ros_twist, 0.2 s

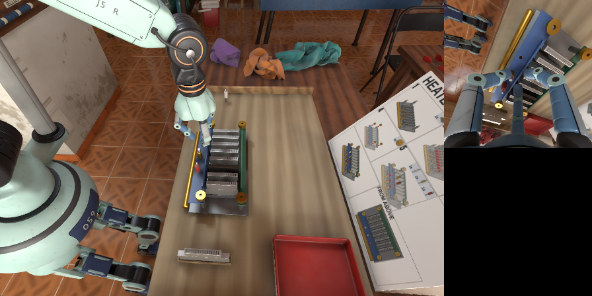R 394 146 134, 0 1 -100, 100 -1 0, 26, tips 0 -21 146, 18 11 147, -18 11 146. Base. Camera 488 -249 566, -6 63 -77, 100 5 -3

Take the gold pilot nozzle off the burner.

twist: {linear: {x: -0.021, y: -0.099, z: -0.067}, angular: {x: 0.00, y: 0.00, z: 0.00}}
gripper: {position: 0.026}
thumb: {thumb_x: 0.000, thumb_y: 0.000, thumb_z: 0.000}
index: {index_x: 0.000, index_y: 0.000, index_z: 0.000}
middle: {middle_x: 0.000, middle_y: 0.000, middle_z: 0.000}
cmd_vel: {linear: {x: 0.000, y: 0.000}, angular: {z: 0.00}}
